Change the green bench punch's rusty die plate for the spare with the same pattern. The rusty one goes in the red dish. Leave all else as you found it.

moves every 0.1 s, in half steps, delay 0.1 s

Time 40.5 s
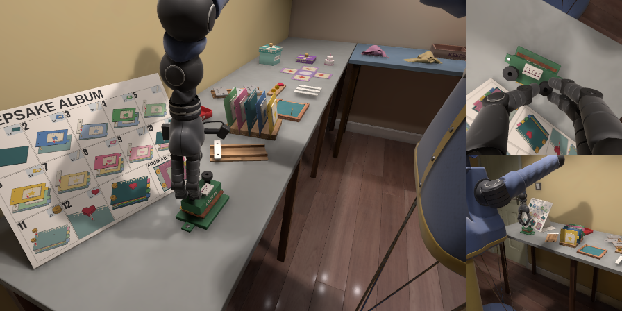C533 R476605380500600500494500400014t500480676i515517677m485517677e517466466

R498498496500398500500i500492497
R498498496500396500500t500510497m500493498e502466474
R498498496500394500500t500509497i500493498
R500498496500396500500m500494498e503468471
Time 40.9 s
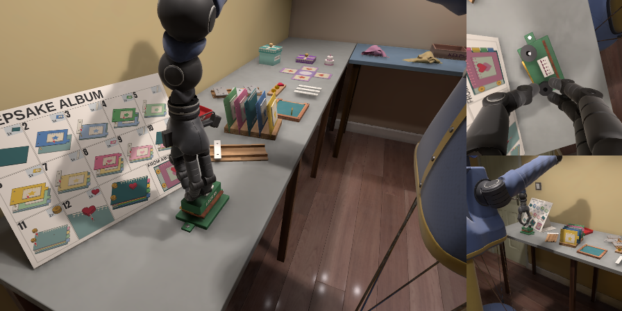C533 R476605380500600500562500422015t500480676i515517677m485517677e518460461

R500498496500396500500t500508497i500494498
R500498496500396500500t500507498m500495499e503470471
R500498496500396500500t500506498
R502498495500396500500i500495498e503470469
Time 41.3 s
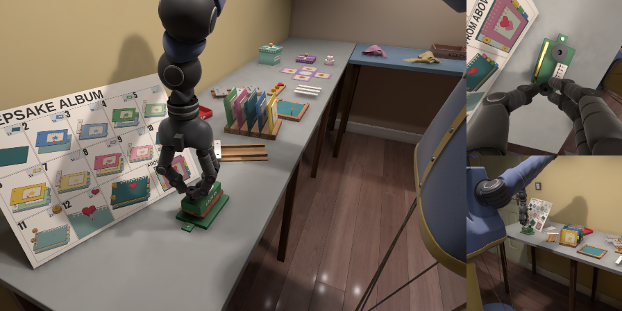C533 R476604380500600500600500495015t500480676i515517678m485518678e518452455

R502498495500394500500t500505498m500496498
R502498495500396500500e504470466
R503498496499396498500i500495499
R503498496500396500500t500506498i500494498e503470464
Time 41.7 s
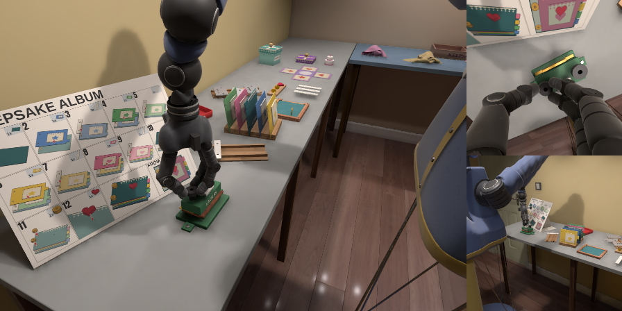C533 R476604379500600500576500565016t500480676i515518678m485518678e519445448

R503498496500396500500t500508497i500493497m500494498
R504498498500396500500m500493498e506472460
R504498498499394498500
R504498498499396498500t500509497i500492498m500492498e506474460
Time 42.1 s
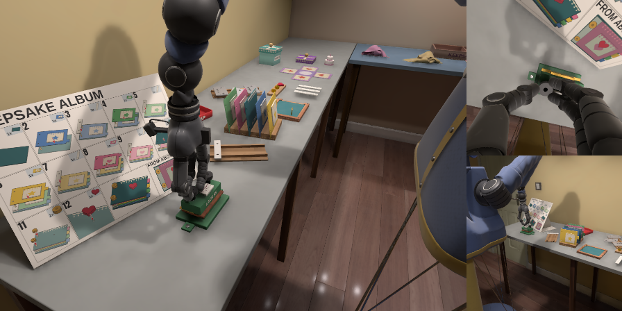C533 R476604379500600500511500599015t500480676i515517677m485517677e521438440

R504498498500398500500i500491497
R504498498500396500500
R503498501500394500500i500492498e507476455
R503498501499398498500t500506498i500494498m500495498
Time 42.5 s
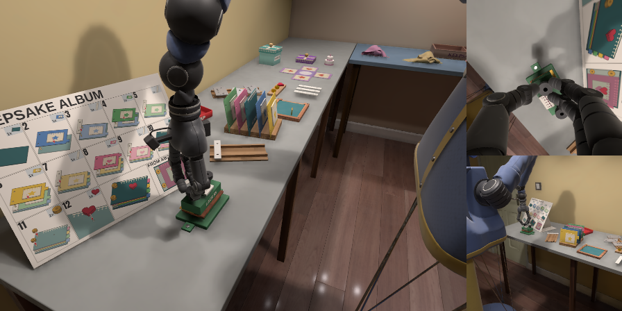C533 R477604379500600500440500580015t500480676i515517677m485517678e522432432

R502498499500410500500t500502499i500498499m500498499e497504504
R502498499500432500500t500499500i500501500m500501500e489530551
R502498499500486500500t500498500i500502500m500502500
R501496497500540500500t500497500i500503500m500503500
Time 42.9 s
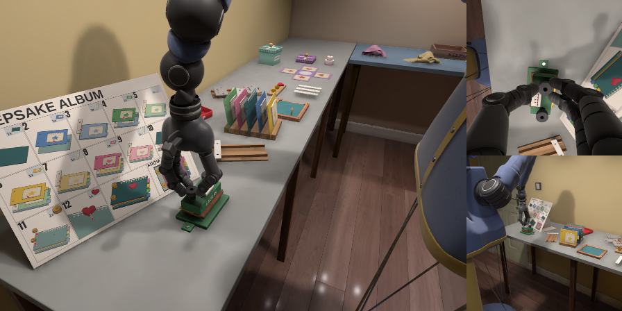C533 R477604379500600500406500535017t500479676i515518678m485518678e523431431

R500494496500578500500t500497500i500504500m500504500
R500494496500596500500i500504500
R501498497500604500500
R499498498503606501500i500502500m500502500
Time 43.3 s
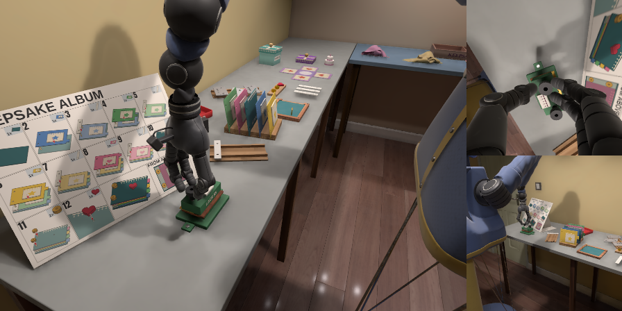C533 R477604379500600500440500580024t500475676i515522678m485522678e522437440

R498498496503606501500e490536535
R499498494501604502500t500499500i500501500
R500500496500604500500i500501500m500501500e490538533
R499498498500604500500
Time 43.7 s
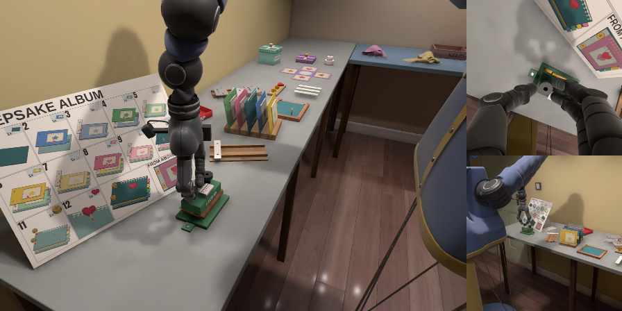C533 R476604379500600500513500599026t500475676i515524678m485524678e520444448

R499498498501602502500
R498498501503604501500e493538529
R499500498502604499500
R499498498500604500500e494536526
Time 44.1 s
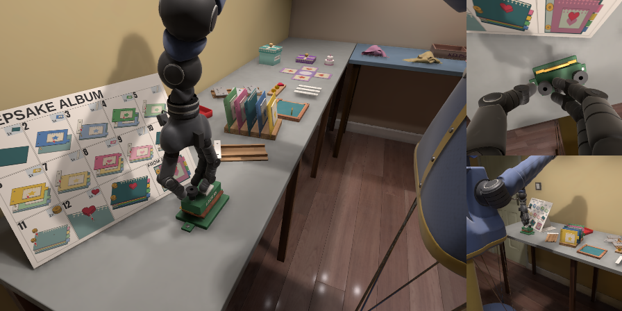C533 R476604380500600500577500564027t500474676i515524678m485524678e519451455

R502498499501604502500
R502498499501606502500
R502500499500606500500e494540522
R500498500500604500500
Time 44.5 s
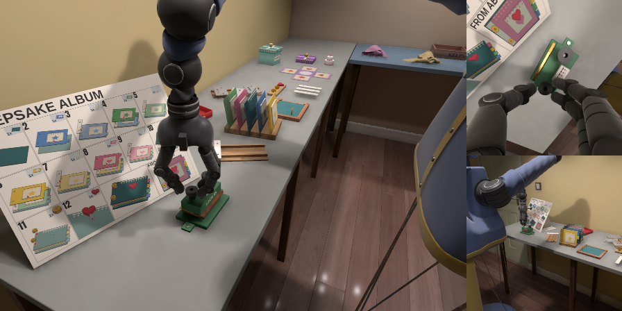C533 R476604380500600500600500493027t500474676i515524678m485524678e518459461

R502498499502602499500
R504498498502604499500e495538521
R502500499501604502500
R502498499501600502500e498532517
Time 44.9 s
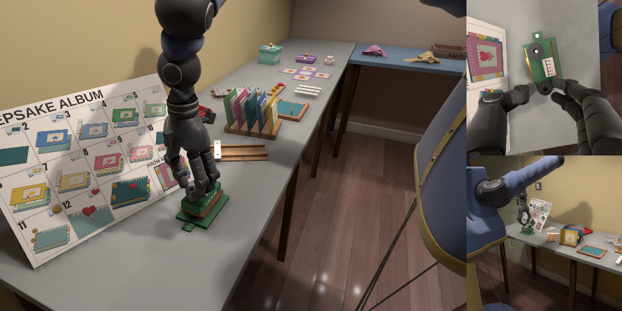C533 R476604380500600500569500428027t500474676i515524678m485524678e517466465

R504498498502596499500e498518508
R503498496500592500500e498512505
R503498496501592502500
R504498498500598500500e499528514
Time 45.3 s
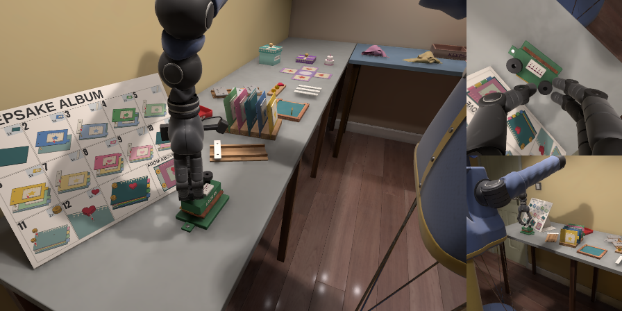C533 R476604380500600500507500400027t500474676i515524678m485524678e517470468

R504500498500600500500
R504498498502600499500
R504498495502600499500e496530509
R503500494500602500500
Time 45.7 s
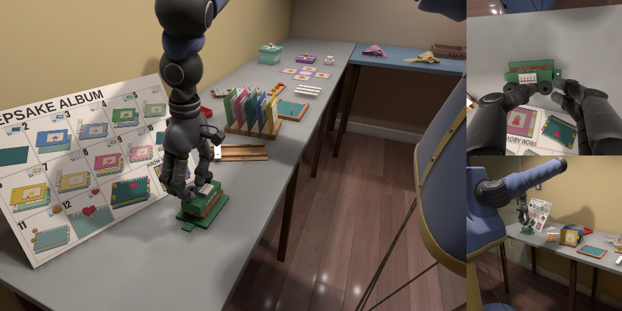C533 R476604380500600500440500420027t500474676i515524678m485524678e517476471

R502500495501600502500t500501500i500499500m500499500
R501502497501590502500t500505500i500496500m500495500e497530506
R503502496500578500500e499492494
R503500496500552500500t500505500i500496500m500495500e500474488
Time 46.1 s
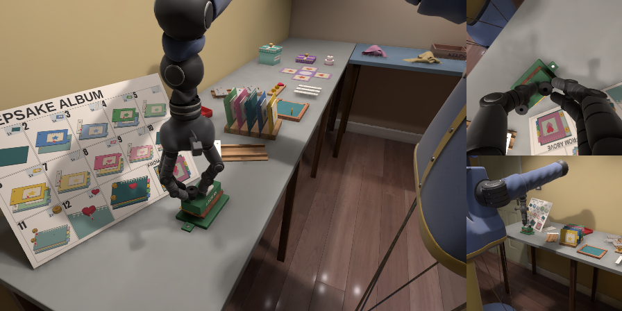C533 R477605380500600500403500476022t500477676i515522678m485522678e516482473

Rt500503499i500498499m500498499
Rt500512495i500491497m500491497
R501498497500500500500t500520491i500485494m500485494
hold
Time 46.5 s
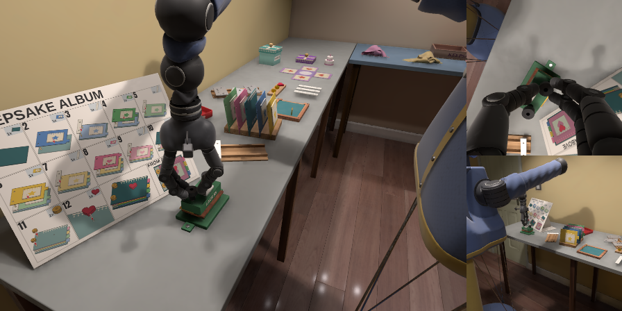C533 R477605380500600500400500492018t500480676i515520677m485519678e516478471

Rm500486495
R501496497500480500500t500517493i500488496
R499496498500452500500m500487495
R499496498500426500500e502478492
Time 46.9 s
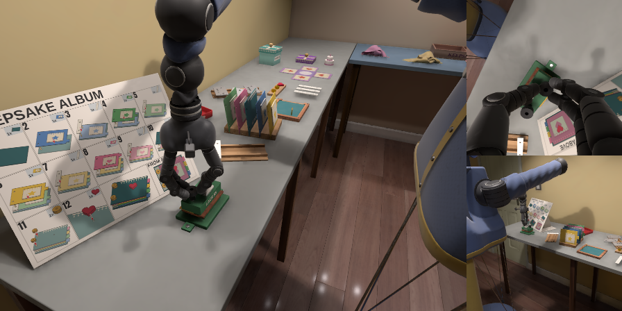C533 R477605380500600500401500483015t500481675i515518677m485518677e516478471

R499496498500410500500
R499496498500402500500t500516494m500488496e503472489
R499496498500400500500i500489497m500489496
R499496498500400500500e503468485
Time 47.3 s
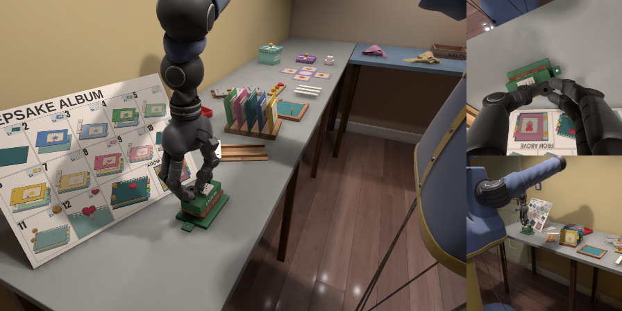C533 R477605380500600500432500427015t500481676i515518677m485518677e517473469

R498496496499400498500t500515494i500490496
R498496496500400500500t500513495i500491497m500491497e503466480
R498496496500400500500t500512495i500492497m500492497
R498496496500400500500i500493497
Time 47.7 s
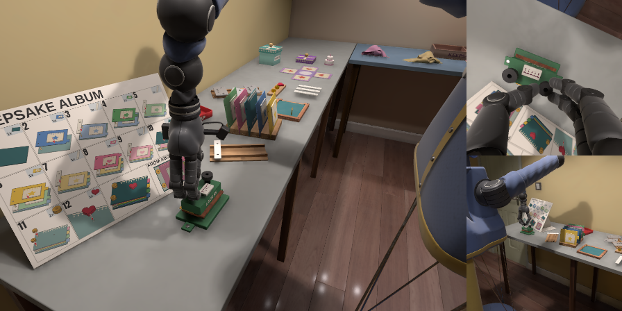C533 R476605380500600500497500400015t500480676i515518677m485517677e517466465

R498496496500400500500t500511496m500493498e503470480
R500496496500396500500i500493498
R500496496500394500500e503466473
R500496496499396498500
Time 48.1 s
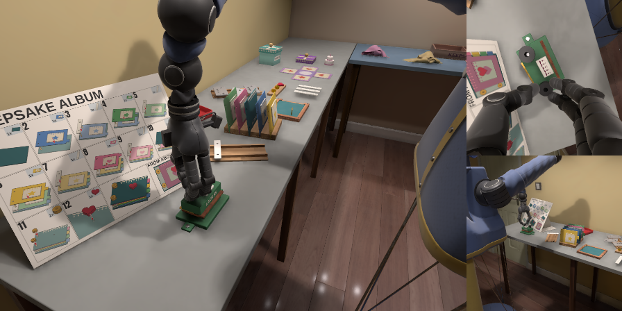C533 R476605380500600500557500418015t500480676i515519677m485518678e518459461

R500496496499396498500e503466471
R500496496500396500500t500510496
R502496495500394500500i500494498m500494498
R503498496500394500500t500508497e504470470
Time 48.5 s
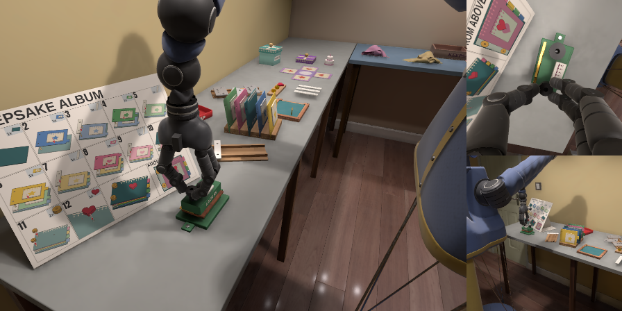C533 R475605380500600500599500489016t500480676i515519678m485518678e518451454

R503496496500396500500
R503496496500396500500i500494498m500495498e506468465
R503496496500396500500
R503498496500396500500e506470465
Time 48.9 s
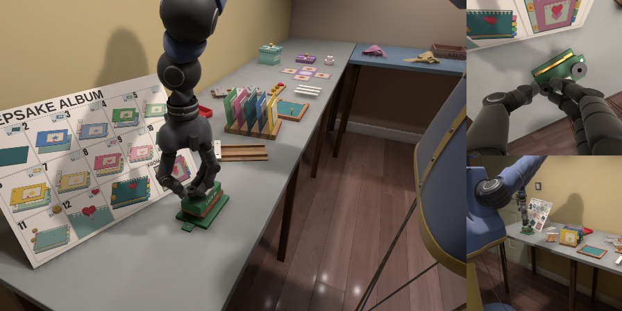C533 R476605379500600500579500561016t500480676i515519678m485518678e519444447

R503498496499398498500
R504498498499396498500m500493498e505472463
R502496499500396500500
R504496498500396500500e507472459
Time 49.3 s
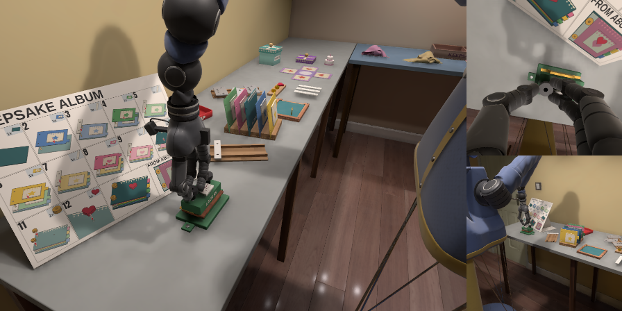C533 R476604379500600500517500599016t500480676i515519678m485518678e521438439

R504498498500396500500
R504498498499396498500e506476458
R502496499499396498500
R503496501500396500500
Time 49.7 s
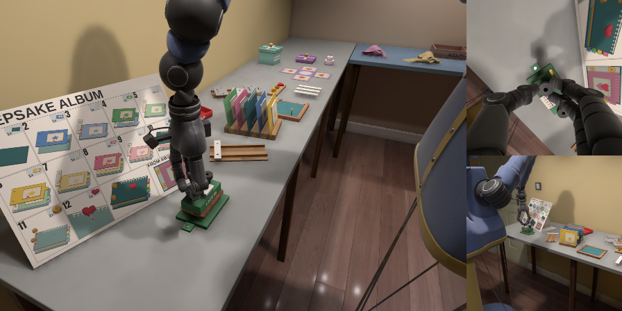C533 R477604379500600500445500584016t500480676i515519678m485518678e523431430

R502494499500404500500e503494489
R502494499500420500500e494518535
R500496500499450498500e491526546
R501498502500478500500
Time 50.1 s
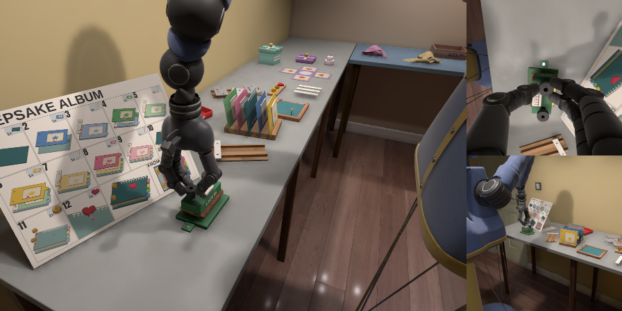C533 R477604379500600500406500535016t500480676i515519678m485518678e524429428

hold
hold
R501488497500500500500
R501478497500504500500
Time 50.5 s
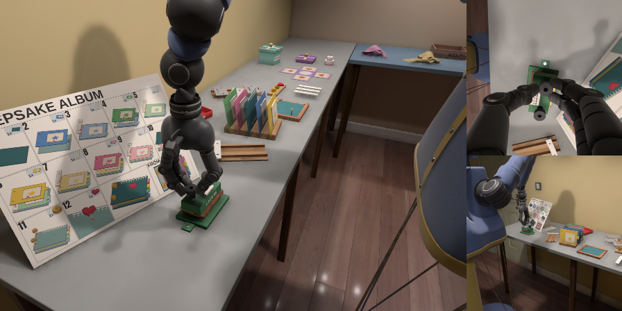C533 R477604380500600500405500530016t500480676i515519678m485518678e523431431

R503472496500524500500m500494498
R506472490500548500500t500507498e503506530
R514478479500570500500e487548576
R521486472502584499500e477574590
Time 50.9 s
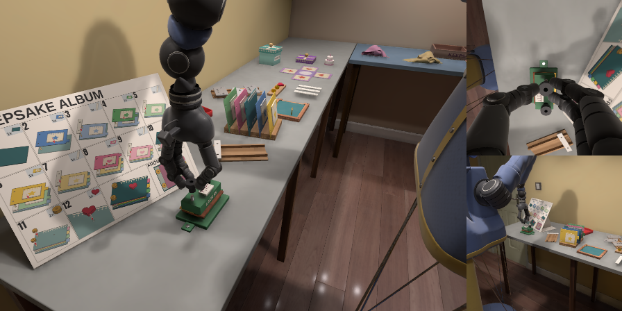C533 R477599379500600500411500546016t500480676i515519678m485518678e525429434

R527494467502592499500e477564558
R529498461500592500500e482540521
R531498456501592502500t500506497i500496498m500495498
R532498458503590501500m500496498
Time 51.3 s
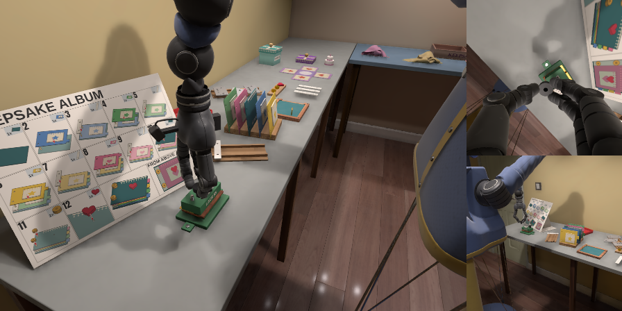C533 R483597372500600500463500593016t500480676i515519678m485518678e522440447

R531498460502592499500t500506498
R529498461500592500500t500508497i500494498m500494497e483532502
R530500463500592500500t500513495i500490496m500490496e484530500
R526504465500592500500t500515494i500489496m500489496e483532498
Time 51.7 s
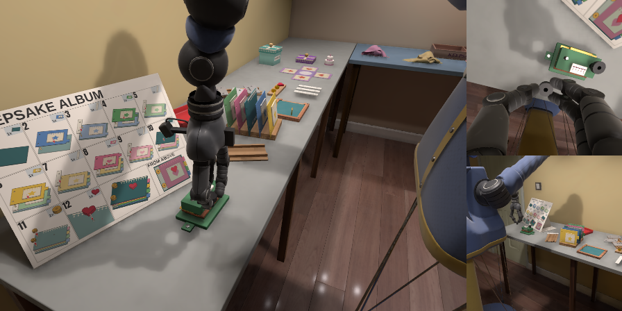C533 R489597364500600500528500596016t500480676i515519677m485518677e518446447

R523510467500594500500t500515494i500488496m500488496e479538500
R518518474500596500500
R514526481501598502500
R509536488501598502500i500489496e476560506
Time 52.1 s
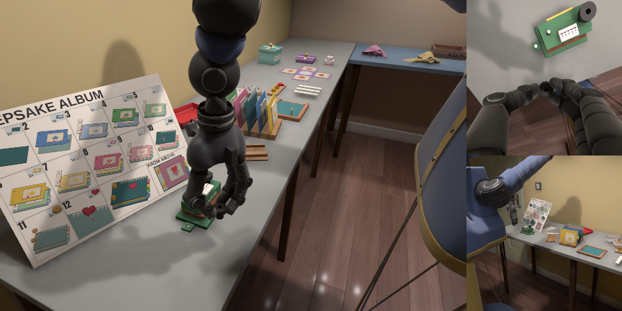C533 R493600358500600500582500557015t500481676i515518677m485518677e514454447

R507542492500600500500t500514495m500489496e479562507
R504546495500598500500e480564509
R501546497500596500500t500513495i500490496m500490496e481566511
R501544497501578502500
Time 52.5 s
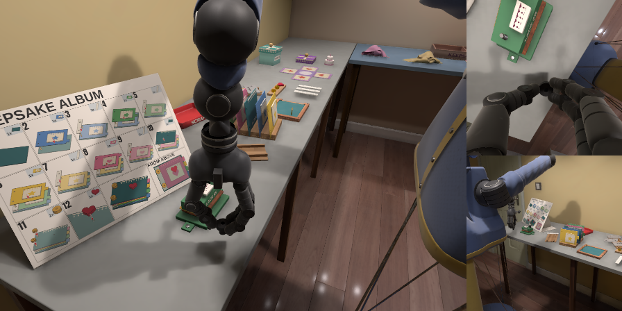C533 R494609357500600500599500489015t500481676i515518677m485518677e510466448

R502546499503548501500t500512496i500491497m500490497
R503538496502522499500m500491497
R501526497t500511496
R501512497
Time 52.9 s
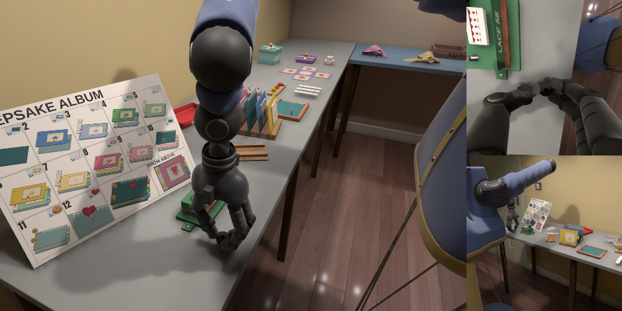C533 R494618357501600500591500458015t500481676i515519677m485518677e506476448

Rt500510496i500492497m500492497
hold
Rt500509497i500493498
Rm500493498
Rt500505498i500496499m500496499
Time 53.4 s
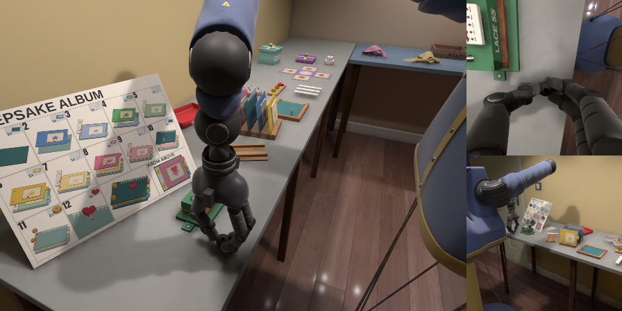C533 R494619357501600500591500458015t500481676i515519677m485518677e506478448

Rt500500499i500499500m500499500
Rt500499500i500501500m500501500
Rt500498500i500503500m500503500
Rt500497500i500504500m500504500
